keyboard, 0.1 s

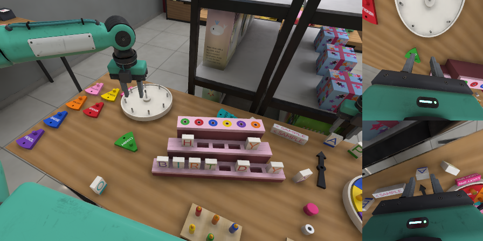R 587 510 403, 1 100 -1, 81 -1 -59, 42. L -169 402 495, -2 100 0, 100 2 -6, 42. Base. Camera 1388, 0 74 67, 100 0 0

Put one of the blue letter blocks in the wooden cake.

R> f2
